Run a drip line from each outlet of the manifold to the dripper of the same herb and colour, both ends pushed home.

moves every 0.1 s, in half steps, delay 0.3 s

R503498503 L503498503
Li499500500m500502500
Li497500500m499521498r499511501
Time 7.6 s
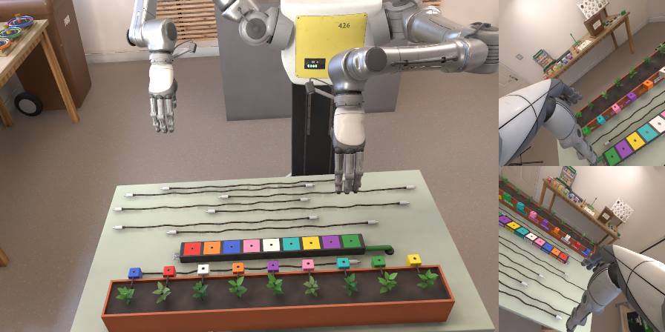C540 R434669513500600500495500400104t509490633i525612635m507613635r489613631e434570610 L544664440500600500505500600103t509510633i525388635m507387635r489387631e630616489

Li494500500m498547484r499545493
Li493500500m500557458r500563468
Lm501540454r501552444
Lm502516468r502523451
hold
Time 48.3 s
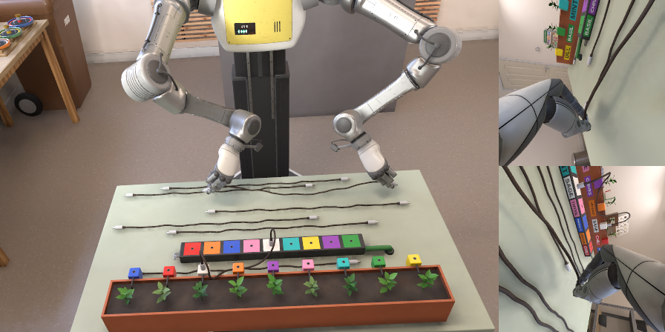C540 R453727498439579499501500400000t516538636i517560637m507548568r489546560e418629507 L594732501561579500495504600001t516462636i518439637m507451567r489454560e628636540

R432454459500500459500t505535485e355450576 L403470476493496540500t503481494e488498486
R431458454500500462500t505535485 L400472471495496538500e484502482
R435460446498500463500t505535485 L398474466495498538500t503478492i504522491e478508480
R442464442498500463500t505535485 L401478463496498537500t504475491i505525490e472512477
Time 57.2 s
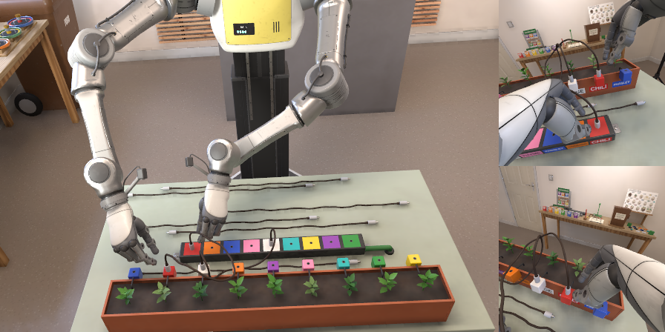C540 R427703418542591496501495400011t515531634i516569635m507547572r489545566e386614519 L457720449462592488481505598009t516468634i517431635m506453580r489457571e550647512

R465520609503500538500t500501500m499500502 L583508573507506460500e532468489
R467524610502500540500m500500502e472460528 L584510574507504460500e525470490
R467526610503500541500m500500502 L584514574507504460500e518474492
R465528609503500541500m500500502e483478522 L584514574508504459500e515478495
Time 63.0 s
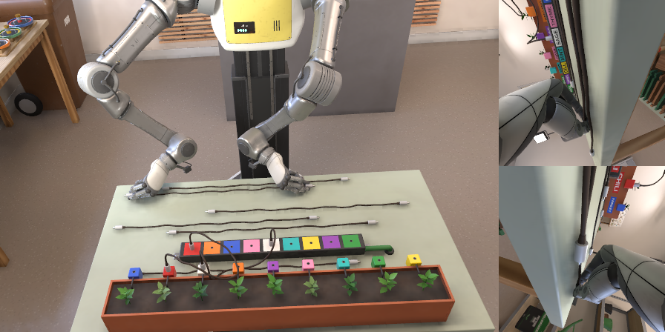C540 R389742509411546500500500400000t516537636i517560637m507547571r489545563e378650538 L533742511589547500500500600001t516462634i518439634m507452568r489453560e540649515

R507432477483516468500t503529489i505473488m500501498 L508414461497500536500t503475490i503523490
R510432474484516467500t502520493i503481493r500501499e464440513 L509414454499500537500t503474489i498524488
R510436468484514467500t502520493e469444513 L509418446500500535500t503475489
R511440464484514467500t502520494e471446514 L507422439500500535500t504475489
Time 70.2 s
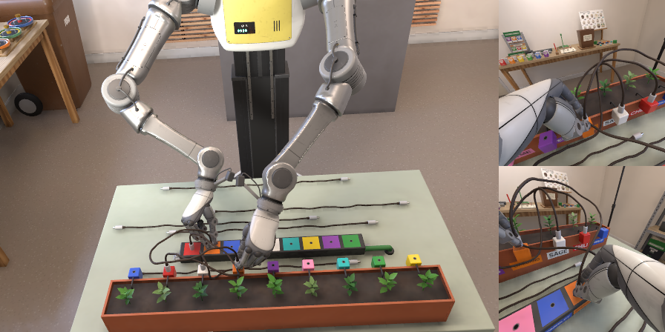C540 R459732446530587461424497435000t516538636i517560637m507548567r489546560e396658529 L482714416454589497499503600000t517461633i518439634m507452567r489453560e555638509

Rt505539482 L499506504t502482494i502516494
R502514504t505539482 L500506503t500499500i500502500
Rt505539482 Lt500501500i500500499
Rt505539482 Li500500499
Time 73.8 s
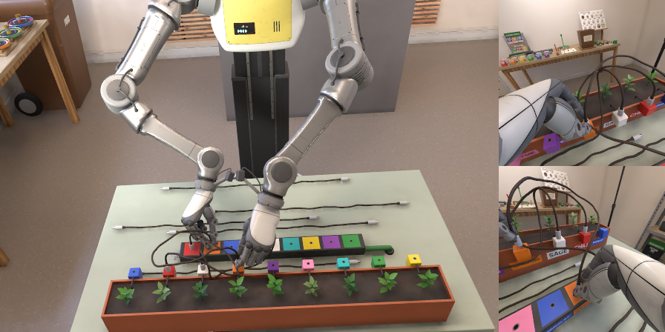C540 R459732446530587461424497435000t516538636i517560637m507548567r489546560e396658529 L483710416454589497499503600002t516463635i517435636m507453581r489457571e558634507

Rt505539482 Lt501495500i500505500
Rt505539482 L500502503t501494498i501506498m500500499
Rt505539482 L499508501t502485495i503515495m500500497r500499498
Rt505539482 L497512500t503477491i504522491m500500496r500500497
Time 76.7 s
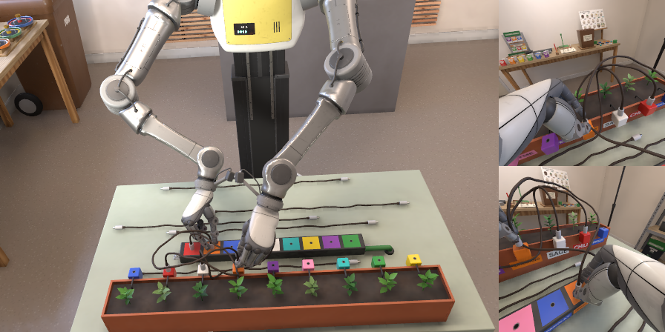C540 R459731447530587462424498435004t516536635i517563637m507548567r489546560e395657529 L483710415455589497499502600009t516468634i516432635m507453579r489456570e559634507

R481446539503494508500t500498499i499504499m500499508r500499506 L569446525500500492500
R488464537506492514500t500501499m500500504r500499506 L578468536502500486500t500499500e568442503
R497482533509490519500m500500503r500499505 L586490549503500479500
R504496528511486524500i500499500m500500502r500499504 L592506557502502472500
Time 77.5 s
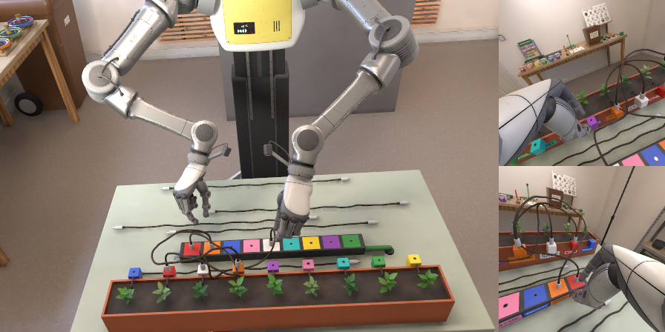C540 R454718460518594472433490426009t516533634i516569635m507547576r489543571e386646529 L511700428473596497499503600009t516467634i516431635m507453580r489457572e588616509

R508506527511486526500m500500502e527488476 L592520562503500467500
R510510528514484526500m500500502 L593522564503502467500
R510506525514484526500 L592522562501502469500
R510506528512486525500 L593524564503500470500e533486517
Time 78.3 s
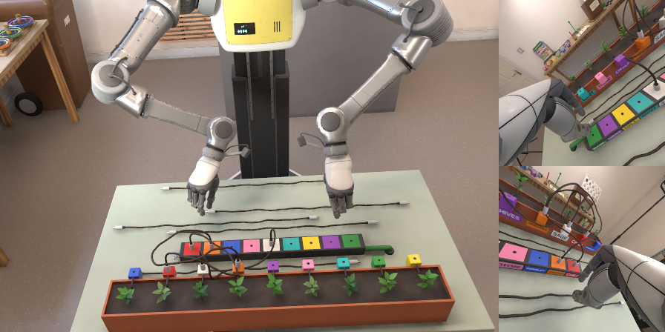C540 R456721471485598489456484412009t516533634i516569635m507547580r489543571e395642521 L551708453515599498501502600009t516467634i516431635m507453580r489457572e607607517

R508500529512486525500 L592526562501500469500e525506514
R510500528512486525500 L589526563501500469500e534522525
R510500528512486525500 L591526561501500469500e537532528
R510500528511486524500 L592528562503500467500e543544536
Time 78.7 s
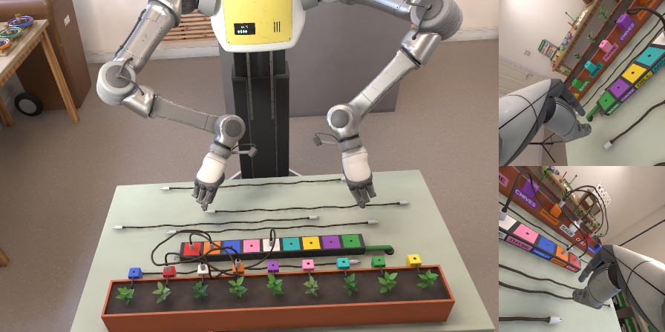C540 R457722477469595494468484406009t516533634i516569635m507547580r489543571e401641517 L570713466536593498501502600009t516467634i516431635m507453580r489457572e614607521

R510500528511486524500 L589526563501500469500e538540535
R507502525512486525500 L585526558500500470500e536546538
R505508524514484526500 L573528553500500473500e527548533
R505514518513484528500 L559530543500500476500
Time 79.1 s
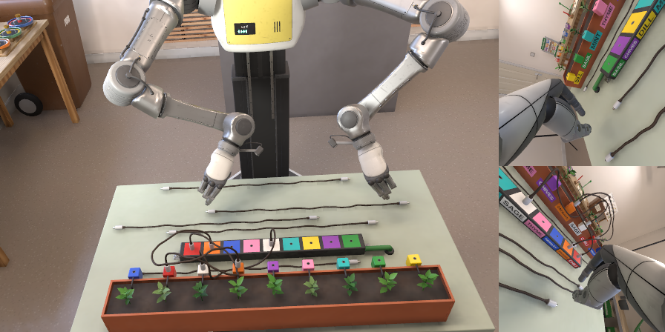C540 R458722482453588498481488403009t516533634i516569635m507547580r489543571e407640514 L590718478555583499501501600009t516467634i516431635m507453580r489457572e623614529

R506524514513484528500 L537530525499500480500
R505528507513484528500 L516528512501500484500
R500526503511486524500 L503526506501500490500
R499518501508490515500 L497518503e493526499
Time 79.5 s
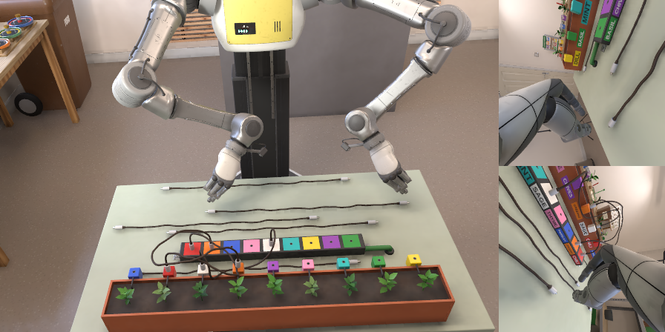C540 R459724486437578499494494400009t516533634i516569635m507547580r489543571e415641512 L603724487569573498502501600009t516467634i516431635m507453580r489457572e627622534

R500508503505494507500 L497506503500500497500e497520503
Le499510501
R500498503500500500500
L497498500
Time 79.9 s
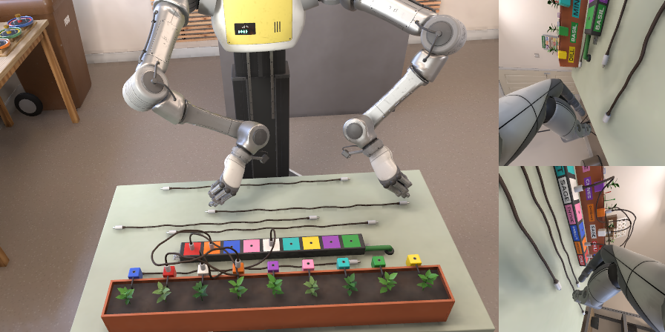C540 R459728486428569499502500400009t516533634i516569635m507547580r489543571e421643511 L604728487572569499502500600009t516467634i516431635m507453580r489457572e625627534

hold
hold
R497498503 L497496500
R494500503 L494496500
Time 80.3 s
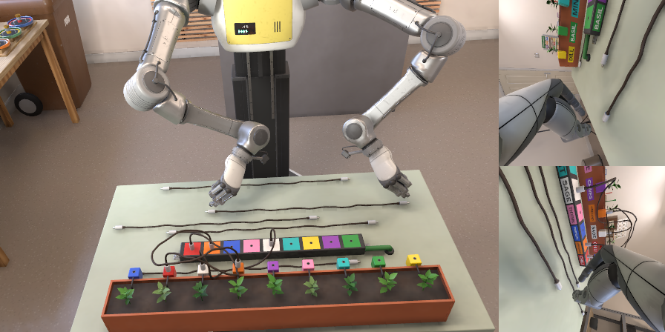C540 R459728486428569499502500400009t516533634i516569635m507547580r489543571e421643511 L604728487572569499502500600009t516467634i516431635m507453580r489457572e625628534

hold
hold
R499498501
hold
R500508503499500507500 L497508500500500492500
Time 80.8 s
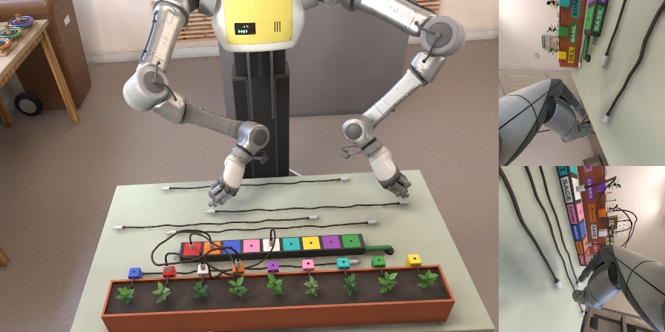C540 R459729486428569499502500400009t516533634i516569635m507547580r489543571e421643511 L604728487572569499502500600009t516467634i516431635m507453580r489457572e625628534

R501530501500502524500 L494528500499500477500
R503548500500504535500 L493546502500500465500
R503554500500504538500e587554514 L493552502501498460500e425576467
R501546501500502530500 L493546502499498469500e434564475
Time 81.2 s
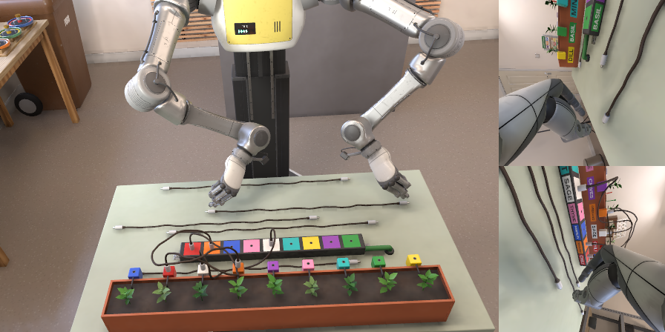C540 R459731486423564499501500400009t516533634i516569635m507547580r489543571e425646511 L603730487577564499502500600009t516467634i516431635m507453580r489457572e622631532

R500534503499502516500 L492536503499500483500
R499526504499500504500 L496526504
R497522503 L497520503
R499516501 L499516501
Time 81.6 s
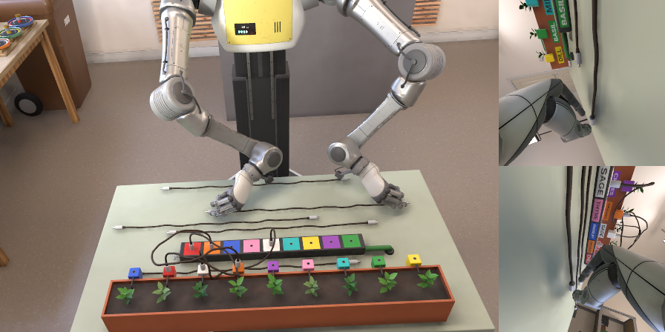C540 R459740486411546502498501400009t516533634i516569635m507547580r489543571e439656515 L603740487588547499501500600009t516467634i516431635m507453580r489457572e610644527

R499510501
R499512501 L499508501
Rt500503500i500497500 Lt501496500i500502501
Rt501505500i501495500 Lt501494500i500503501
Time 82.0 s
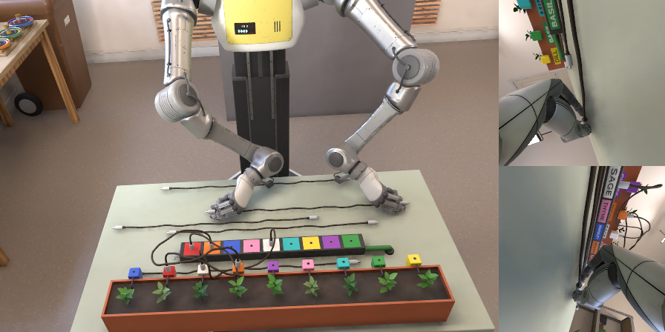C540 R459742486411545501499499400009t516532634i516568635m507547580r489543571e440658516 L603742487589546499501500600009t516467634i516431635m507453580r489457572e609647528

Li501505500
Rt501506500i501493500 Lt501492499i501507499
Rt501507499i501492499 Lt501491499i501508499
Rt501508499i501491499 Lt502490499
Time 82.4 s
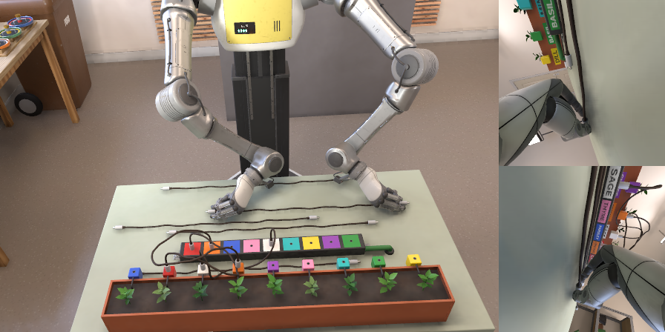C540 R459742486411545501499499400008t515532635i516567636m507547580r489543571e440658516 L603742487589546499501500600008t516467635i516433636m507453580r489457572e608647527

Rt502510499i502490499 Lt502489499i501509499
Ri502490499 Lt502488498i501510499
Rt502511499i502490498 Lt502488498i501511498
Rt502512498 Lt502483496i502514496m500500499r500500499
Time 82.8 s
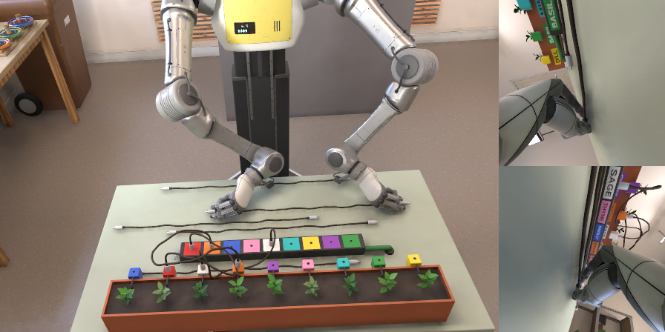C540 R459742486411545500499499400007t515533636i516565637m507547580r489543571e441658516 L603742487589546499501500600006t516466636i516434637m507453580r489457572e608647527

Rt502510498 Lt503475492i504522492m500500497r500500497
Rt502517495i503483495m500500499r500500499 Lt504469488i505527488m500500496
Rt503525491i504475491m500500497r500500497 Lt504469489i505526489r500500497
Rt504530489i506470488m500500496 Lt504470489m500500497r500500497
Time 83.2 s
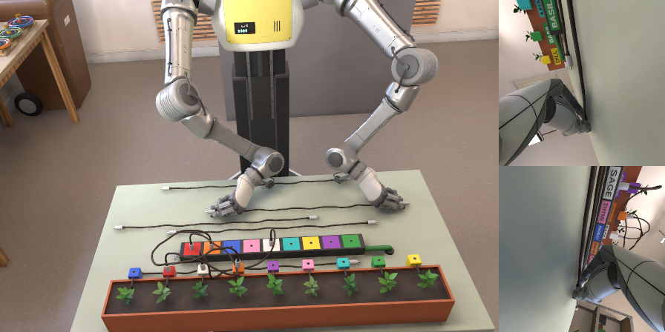C540 R460742486411545501499500400005t516534637i517563637m507547580r489543571e441658516 L603742487589546499501500600001t516463636i517439637m507453579r489457571e608647527

Rt503527490r500500497 Lt504470489m500500497r500500497
Rt503526490m500500497r500500497 Lt504471489m500500497r500500497
Rt503527490m500500497r500500497 Lt504470489m500500497r500499497
Rt503527490m500500497r500500497 Lt504470489m500500497r500499497
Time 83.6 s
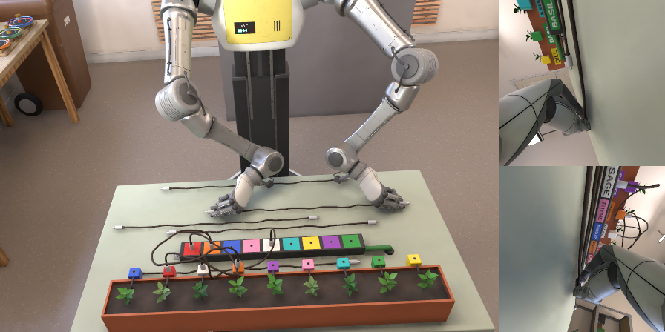C540 R459742486411545500499499400000t516538635i517560637m507547576r489543568e441658516 L603742487589545499501500600000t516462636i517439637m507453575r489457566e608647527

Rt503527490m500500497r500501497 Lt504470489m500500497r500499497
R490502505500500492500t504533486i507466484m500500497r500501497 L496500502499498507500t504464485i506531485m500500497
R480480504501500484500t504534485i507465483m500500497 L486484501498498514500t505463484i507533484m500499497r500499498
R465448500500500476500t504535485m500501497r500501498e421442477 L469458499495496523500t505463484
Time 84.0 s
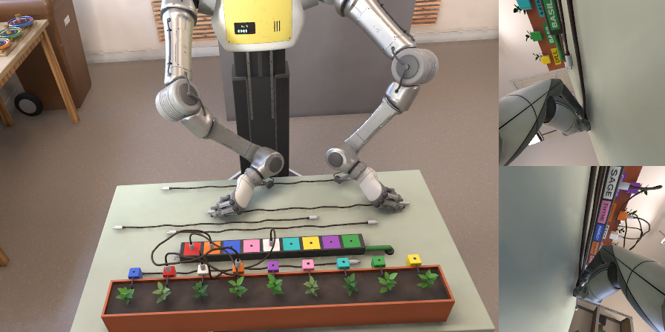C540 R459742486411545501499500400000t516537635i517560637m507547572r489544564e440658516 L603742487589546499501500600000t516462636i517439637m507453571r489456563e608647527

R450412495498500466500t504535485i507465483e391412474 L453430498493494531500t504466486i506530486r500498499
R437394491498500460500t504535485m500501498r500501499e369396483 L439418498492494539500t504470488i505527488m500499499
R430392488498500460500t504535485m500501499r499502499e358394501 L432418495492494539500t504467487i506529487
R427398479500500462500t504535485e361394519 L426424489492492539500t504465485i506532485e515452495
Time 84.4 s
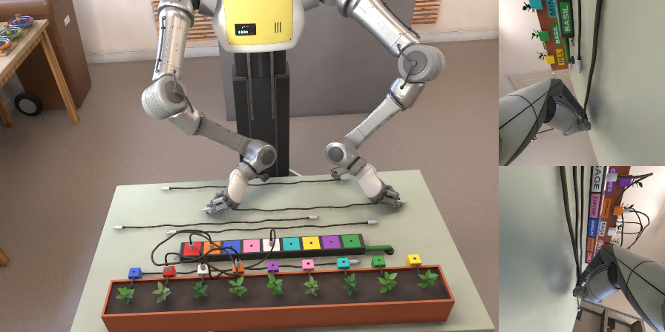C540 R454734485419559500500500400000t516538635i517560637m507548569r489545561e425647512 L597735486581558500498502600000t516461636i517439637m507452568r489454561e613640528

R425406472500500462500t505535485e364398536 L419430485492492539500t505463484i507534483e508458494
R423412465500500462500t505535485e371402553 L413436483493492537500t504467486i506531486e498470490
R425418461500500462500t505535485e381410565 L406440482493494537500t503475491i504523491r500500499e488482486
R426424457500500462500t505535485e396420573 L404444477493494537500t502480493i503518493e485484484
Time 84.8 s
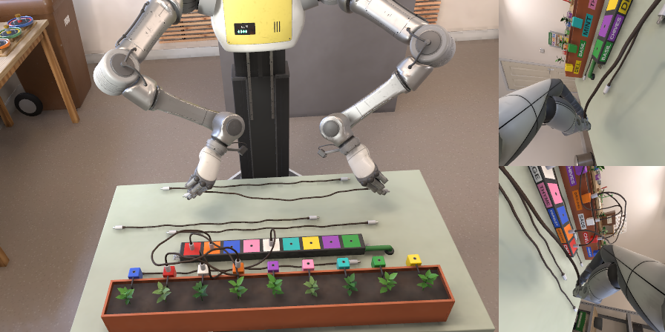C540 R440714481438579499501500400000t516538635i517560637m507549568r488547560e397625515 L581720484562579499492507599000t516461636i517439637m507451568r489453560e618630528

R427430449500500465500t505535485 L403448476493494534500t502480494i503519493e478490480
R431436442500500465500t505535485 L401452472493494534500t503480494e471500479
R433442436500500465500t505535485 L402456468493494534500t502480493e466502477
R437446432498500466500t505535485 L402462465493494534500t503476492i503522491r500500501e462506476
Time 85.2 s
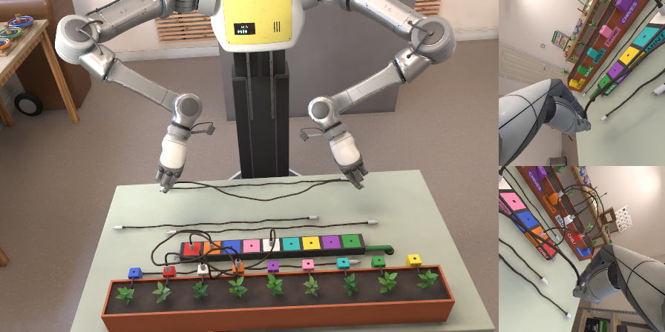C540 R426699471461592499501500400000t516538635i517560637m507549568r488547560e374608529 L561709479540592498485509599001t516461636i517438637m507451567r489453560e615626525

R444450427498500466500t505535485 L404464463494494533500t503474490i503525489e458508475
R448454423498498466500t505535485 L402468462494496533500t504471489i505528488e456512476
R454458420498498466500t505535485 L403468460492496533500t504468487i505531486e455514478
R459462417497500468500t505535485 L403472460492494533500t505466485i504533484e449520478
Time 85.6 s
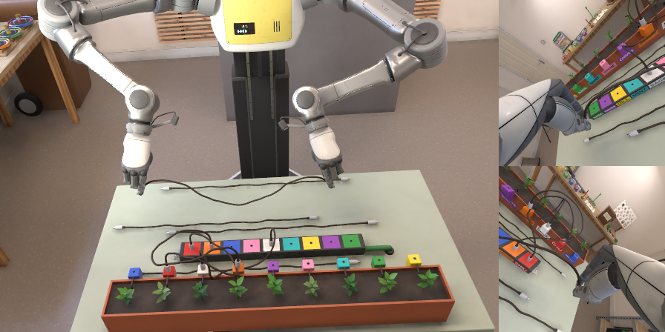C540 R414688457484599500501500400000t516538635i517560637m507549568r488547560e365599541 L539702472517598495479508597000t516461636i518438637m507451567r489453560e608627520

R465466414497500468500t505535485 L402476459492494533500t505464484i506535482e448522480
R471470414500500467500t505535485 L402480456492494533500t505465484i506534483e448526483
R476472413499500469500t505535485 L402482456493494534500t505465484e446530485
R485476416497500468500t505535485e540530450 L405484459492494536500t505465484e443534488
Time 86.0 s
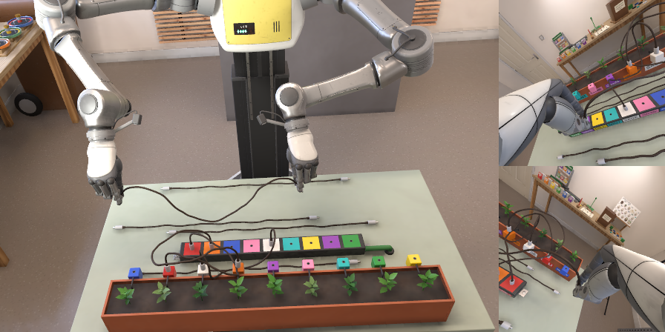C540 R406681440508600499501499400000t516538635i517560637m507549568r488547560e366595540 L517696463495599491473507596000t517460636i517438637m507451567r489453560e598630515

R492482422497500468500t505535485e535568453 L405490462492494536500t505465485e444538493
R502502439500500467500t505535485e536584454 L409504469492496533500t505465485e443546497
R513522453499500472500t505535485e543580456 L421522474491496527500t505465485e443552503
R523548472499500480500t505535485 L440548480494496519500t505465484e448552507
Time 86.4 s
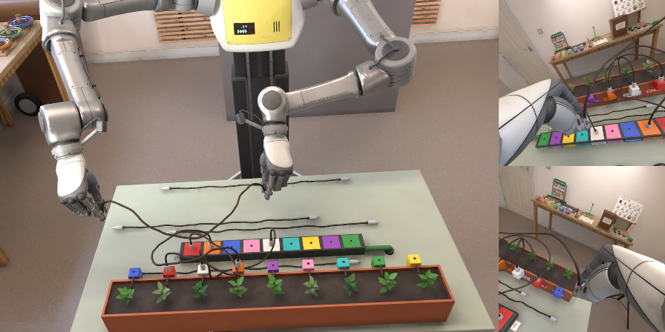C540 R402676422532595499501498400000t516538635i517560637m507549568r488547560e373599531 L496693453472595486467504594000t517460636i517438637m507451567r489453560e586636512

R529568489t505535485 L458572486496498513500t505465484e451558512
R533582500499500499500t505535485 L468586490t505465485e453558516
R533588503t505535485 L474592493t505465485e450556519
R529588504t505535485 L478590494t505465485e450552519
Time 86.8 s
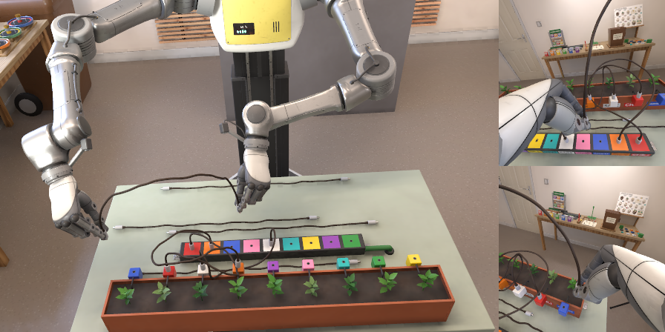C540 R406685414546589499501498400000t516538635i517560637m507549568r488547560e379613525 L481701448459589482464502593000t517460636i517438637m507451567r489453560e575646513

R526578505t505535485 L484582496t505465485e454544518
R519560503t505535485 L490566499t505465485e464534516
R512538505t505535485 L497544500t505465485
R506518505t505535485 L502522504t505465485
